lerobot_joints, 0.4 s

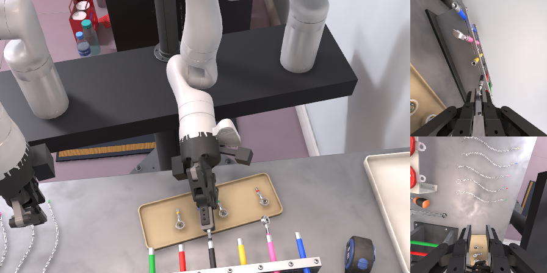R joints -10 21 -22 88 8 72 81, 494 -289 1016, 0 0 -100, -100 -6 0, 27. L joints 51 59 -17 122 -53 -94 -65, 518 -31 897, 98 -13 -14, 9 -30 95, 9. Camera 836 -104 1609, -56 13 -82, 23 97 -1
{"right_j1.pos": -10.3, "right_j2.pos": 20.7, "right_j3.pos": -21.9, "right_j4.pos": 88.5, "right_j5.pos": 7.8, "right_j6.pos": 72.3, "right_j7.pos": 80.7, "right_grip.pos": 32, "left_j1.pos": 51.0, "left_j2.pos": 59.3, "left_j3.pos": -17.4, "left_j4.pos": 122.0, "left_j5.pos": -52.7, "left_j6.pos": -94.1, "left_j7.pos": -64.5, "left_grip.pos": 10}

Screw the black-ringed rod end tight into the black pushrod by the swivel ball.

{"right_j1.pos": -10.3, "right_j2.pos": 20.8, "right_j3.pos": -21.9, "right_j4.pos": 88.5, "right_j5.pos": 7.8, "right_j6.pos": 72.3, "right_j7.pos": 80.7, "right_grip.pos": 32, "left_j1.pos": 69.9, "left_j2.pos": 57.1, "left_j3.pos": 8.0, "left_j4.pos": 122.5, "left_j5.pos": -57.7, "left_j6.pos": -76.0, "left_j7.pos": -40.5, "left_grip.pos": 7}
